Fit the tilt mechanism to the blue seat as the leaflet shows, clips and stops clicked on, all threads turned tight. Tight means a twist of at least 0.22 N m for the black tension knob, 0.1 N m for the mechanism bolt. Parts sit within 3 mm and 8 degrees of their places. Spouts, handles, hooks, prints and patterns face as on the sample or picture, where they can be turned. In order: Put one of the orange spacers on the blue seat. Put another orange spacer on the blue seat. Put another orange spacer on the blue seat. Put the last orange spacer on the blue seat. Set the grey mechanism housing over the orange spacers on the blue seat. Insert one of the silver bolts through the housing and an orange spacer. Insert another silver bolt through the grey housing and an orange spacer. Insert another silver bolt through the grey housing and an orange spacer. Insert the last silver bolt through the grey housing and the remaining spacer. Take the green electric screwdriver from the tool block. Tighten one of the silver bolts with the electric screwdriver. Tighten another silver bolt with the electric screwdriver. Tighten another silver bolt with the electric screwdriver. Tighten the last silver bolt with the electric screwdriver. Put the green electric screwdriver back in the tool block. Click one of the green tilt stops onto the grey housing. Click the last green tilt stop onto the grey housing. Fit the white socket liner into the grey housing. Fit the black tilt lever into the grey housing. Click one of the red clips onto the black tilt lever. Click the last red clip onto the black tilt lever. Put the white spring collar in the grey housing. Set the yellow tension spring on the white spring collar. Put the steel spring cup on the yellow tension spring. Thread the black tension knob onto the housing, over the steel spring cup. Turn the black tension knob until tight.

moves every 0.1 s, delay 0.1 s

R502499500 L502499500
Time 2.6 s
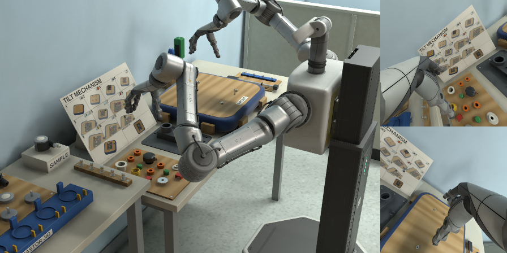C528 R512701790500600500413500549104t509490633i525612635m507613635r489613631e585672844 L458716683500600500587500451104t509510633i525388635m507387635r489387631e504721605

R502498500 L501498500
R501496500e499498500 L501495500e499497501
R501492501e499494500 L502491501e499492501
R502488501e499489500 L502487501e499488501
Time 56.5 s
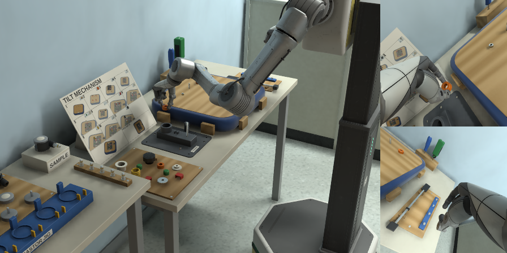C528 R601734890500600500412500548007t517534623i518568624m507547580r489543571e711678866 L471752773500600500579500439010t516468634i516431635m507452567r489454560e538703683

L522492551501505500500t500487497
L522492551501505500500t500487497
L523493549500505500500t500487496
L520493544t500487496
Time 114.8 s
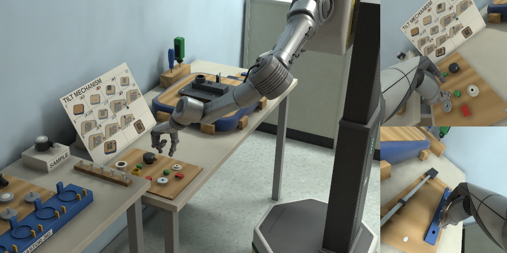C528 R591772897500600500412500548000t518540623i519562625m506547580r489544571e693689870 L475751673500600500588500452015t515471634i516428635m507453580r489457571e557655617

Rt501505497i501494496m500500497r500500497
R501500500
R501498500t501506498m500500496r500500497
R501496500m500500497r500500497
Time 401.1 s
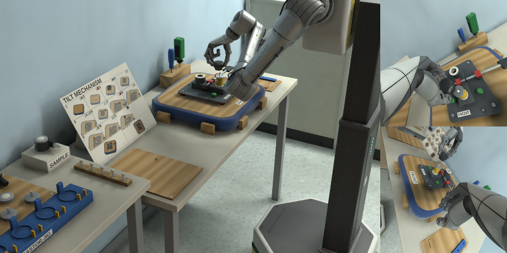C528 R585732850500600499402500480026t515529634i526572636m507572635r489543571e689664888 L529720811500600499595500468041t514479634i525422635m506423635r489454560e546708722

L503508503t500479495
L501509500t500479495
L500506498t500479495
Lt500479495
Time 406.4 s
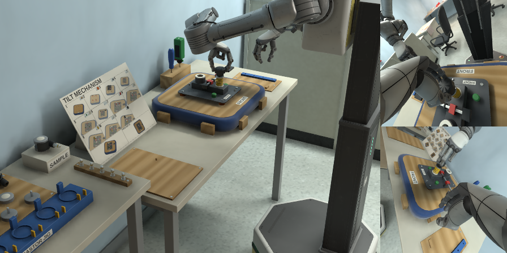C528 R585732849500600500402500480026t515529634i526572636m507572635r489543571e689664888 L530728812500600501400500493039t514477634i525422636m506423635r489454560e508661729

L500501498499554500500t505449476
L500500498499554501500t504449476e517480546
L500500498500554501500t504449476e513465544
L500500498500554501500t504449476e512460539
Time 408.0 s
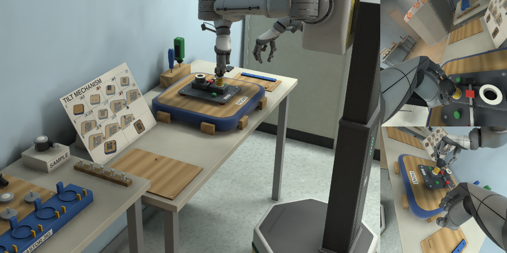C528 R585732849500600500402500480026t515529634i526572636m507572635r489543571e689664888 L530728812500600500496500600044t513481634i525420636m505421636r489454560e518643761

Lt500503499i499495500m500496500
Lt499506499i500492499m501492499r500502505
Lt499507499i501491499m501489499r500501506
Lt499503501i501496500m501494500r500501506
Lt500500501i501500500m501500500r500501506
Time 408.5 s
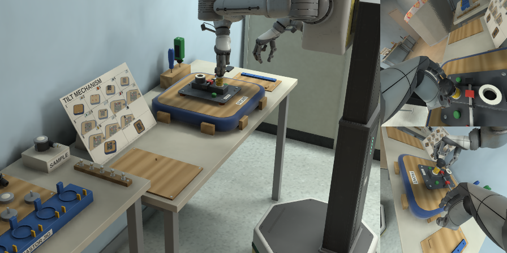C528 R585732849500600499402500480026t515529634i526572636m507572635r489543571e689664888 L530728812500600500495500600057t513486633i524413635m506413635r489455564e518644760

Li501502500
L501500498500490500500t500498500r500501503
L500500498500468500500e498506495
L500500499501451500500
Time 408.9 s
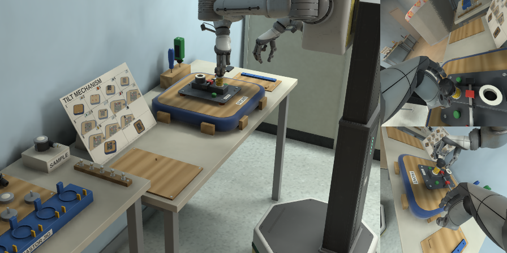C528 R585732849500600499402500480026t515529634i526572636m507572635r489543571e689664888 L530728812500600500490500599057t513486634i526413635m507413635r489456570e518644760

L499499499501445500500e487507478
L500499498500443500500
L500498498500443500500e481505465
L500499498501444499500
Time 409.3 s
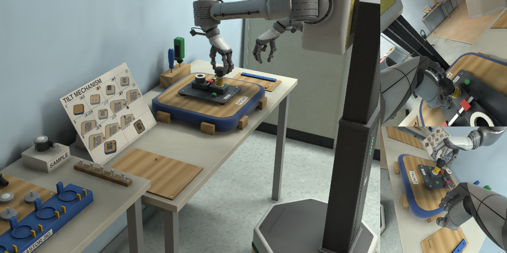C528 R585732849500600499402500480026t515529634i526572636m507572635r489543571e689664888 L530729812499600500424499565056t513485634i526413635m507413635r489457571e513647751

L500499498501444499500e479501452
L500499498501443499500
L500498498501443500500e482492449
L500499498501447500500
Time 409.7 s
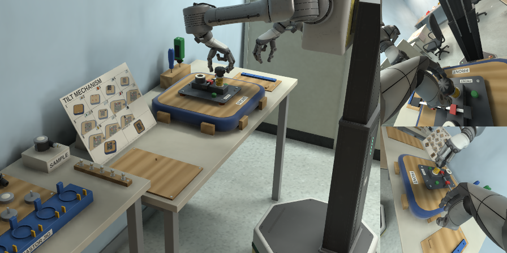C528 R585732849500600499402500480026t515529634i526572636m507572635r489543571e689664888 L530729812499600499401499488056t513485634i526413635m507413635r489457571e504647732

L501498499502454500500e490482470
L501498499502459500500
L502499498502462499500e497504473
L503499498502463499500e503537463
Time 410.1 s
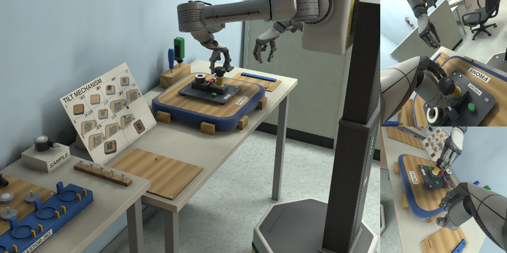C528 R585732849500600500402500480026t515529634i526572636m507572635r489543571e689663888 L529729812499600498433498426056t513485634i526413635m507413635r489457571e499639718

L503499498502462500500
L502499498501457501500
L501499499501450501500
L500499500502445501500
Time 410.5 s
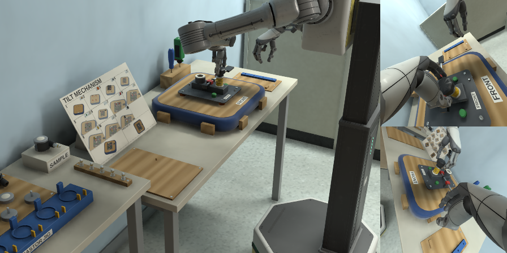C528 R584732849500600500402500480026t515529634i526572636m507572635r489543571e689663888 L530729812500600498483498401056t513485634i526413635m507413635r489457571e503658705

L500499500502443502500
L501499499501443502500
L501499499500443501500e533540537
L501499499500443501500e532530546
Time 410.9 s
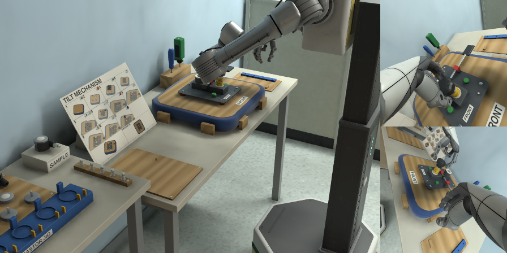C528 R585732849500600500402500480026t515529634i526572636m507572635r489543571e689663888 L530729812501600500561499421056t513485634i526413635m507413635r489457571e517685707

L501498500500443502500
L501498499499456502500
L502498498499478502500e517508523
hold
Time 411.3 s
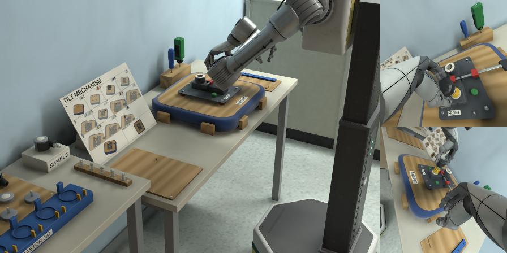C528 R585732850500600499402500480026t515529634i526572636m507572635r489543571e689664888 L530729812501600501599499485056t513485634i526413635m507413635r489457571e531697724

L500499498499499501500
hold
L500499499500500500500
Lt500497500i500504500m500503500
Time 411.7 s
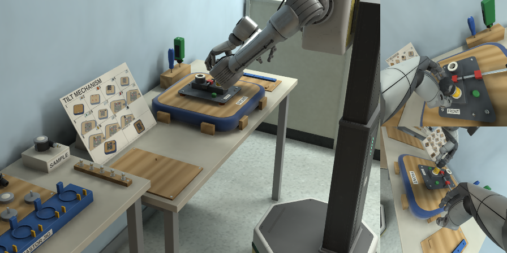C528 R584732849500600500402500480026t515529634i526572636m507572635r489543571e689664888 L530729812500600500600500491056t513485634i526413635m507413635r489457571e532697726

Lt501495500i500505500m500505500
Li500505500
Lt501496500i500505500m500504500
Lt501496500i500505500m500504500
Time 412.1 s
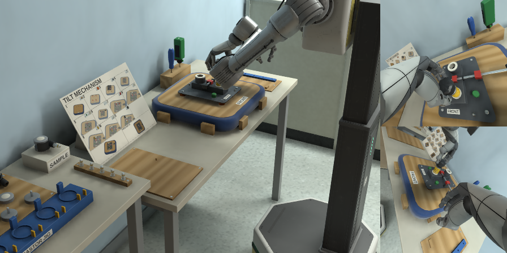C528 R585732849500600500402500480026t515529634i526572636m507572635r489543571e689664888 L530728812500600500600500491048t513481634i526418635m507417635r489457571e532697726

Lt500501500i500505500m500504500
Li500499500m500504500
L501499499t500499500i499500500m500499500
Lt502478496i499510498m500508498r500500499
Lt504459487i498520495m499518494r500500497
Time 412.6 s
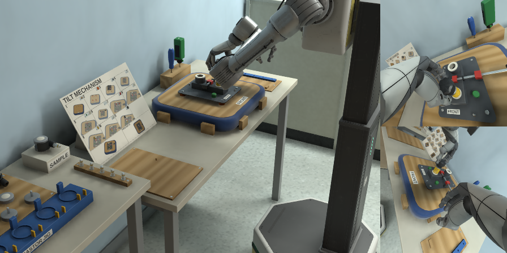C528 R585732849500600499402500480026t515529634i526572636m507572635r489543571e689664888 L530728812500600500600500491045t513482634i526420635m507421635r489457571e532697726

Lt506448477i497527491m499525489
Lt506450478i497527491r500500497
L500499499500512500500t506449477i496529490m499526489r500500497
L499499500500534500500t506449477r500500497
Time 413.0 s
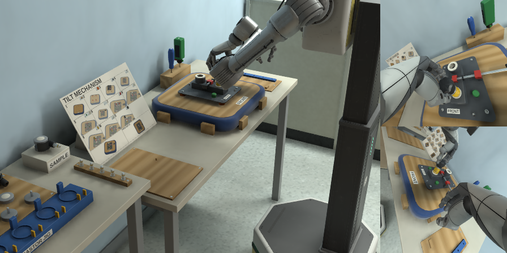C528 R585732849500600500402500480026t515529634i526572636m507572635r489543571e689664888 L530728812500600500600500490039t514477634i526422635m507422635r489457568e532697726

L499499500500551500500t506449477r500499497e460470459
L500499499501557500500t506449477i498529491r500499497
L500499499501557499500t506449477m500525490r500499497e463458460
L500499499500557499500t506449477
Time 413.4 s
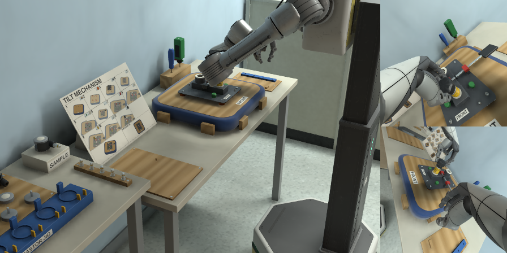C528 R585732849500600500402500480026t515529634i526572636m507572635r489543571e689664888 L530729812499600499574500433039t514477634i525422635m506423635r489456563e519686712

L501499499500557499500t506449477r500499498e468446480
L502500498501557499500t506449476
L502500498501552499500t506449476r500498499
L502499498501543499500t506449476e479432524
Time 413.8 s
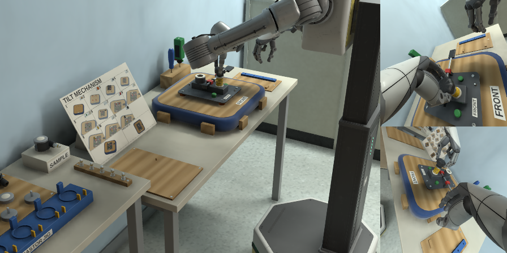C528 R584732849500600500402500480026t515529634i526572636m507572635r489543571e689663888 L530729812499600499490499400039t514477634i526422635m506423635r489454561e503657705

L501499498500536499500t506449476
L500499498499533499500t505449477e494445540
L500499498499533500500t505449477e500474530
L500499498500534500500t505450477
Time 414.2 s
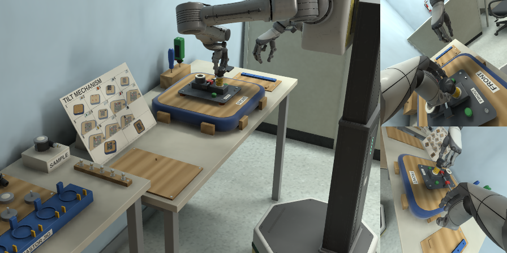C528 R585732850500600500402500480026t515529634i526572636m507572635r489543571e689663888 L530729812500600500445500416039t514477634i526422635m506423635r489453560e499638716

L500499497500535500500t505449477i496529490
L501499497499543500500t505450477
L501499497499551500500t505450477m500526489e514519541
L501499498499555500500t505450477i497530490
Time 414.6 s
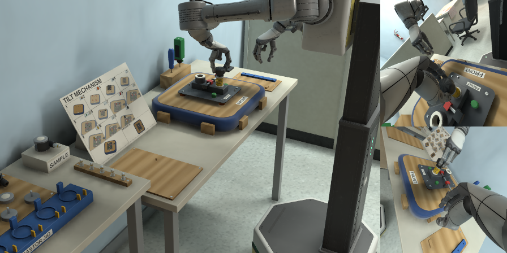C528 R585732849500600500402500480026t515529634i526572636m507572635r489543571e689664888 L530729812499600501410500457039t514477634i525422635m506422635r489453560e501642725

L501499497499557500500t505450477e522508554
L500499497499557501500t505449477
L500499497499556501500t505449477m498526489e525499549
L500499496500556501500t505449477
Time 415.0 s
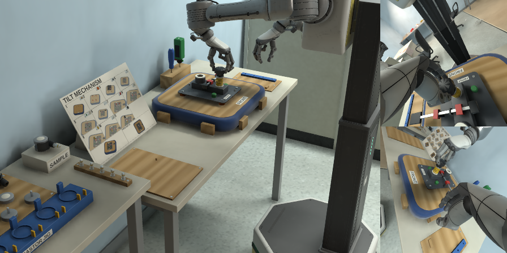C528 R585732850500600500402500480026t515529634i526572636m507572635r489543571e689664888 L530729813501600501407500537039t514477634i526422635m508422635r489453560e509646745

L499499497500556501500t505449477e521495536
L499499497500556501500t505449477i497529490
L499499497500554501500t505449477
L499499498500536501500t505449477e508494513
